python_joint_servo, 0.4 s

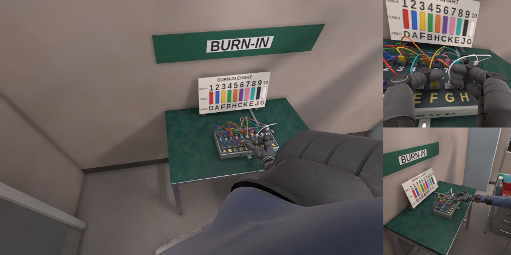R joints -36 5 36 110 -2 -10 110, 403 -729 95, 79 -53 -30, -54 -84 8, 13, tips 0 -19 159, 15 17 160, -15 17 160. Torso joints 943. Base. Head -35 50. Camera 111 -49 955, 53 -37 -77, -57 -82 0
arm.servo_j([-0.623, 0.092, 0.635, 1.915, -0.043, -0.175, 1.919])
arm.gripper.move(0.013)
arm.move_thumb(0.000, -0.019, 0.159)
arm.move_index(0.015, 0.017, 0.160)
arm.move_middle(-0.015, 0.017, 0.160)
torso.move(0.943)
base.move(0.000, 0.000, 0.000)
head.move(-0.610, 0.874)

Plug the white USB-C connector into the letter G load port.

arm.servo_j([-0.632, 0.091, 0.644, 1.934, -0.052, -0.189, 1.930])
arm.gripper.move(0.012)
arm.move_thumb(0.000, -0.018, 0.158)
arm.move_middle(-0.015, 0.016, 0.161)
head.move(-0.607, 0.873)
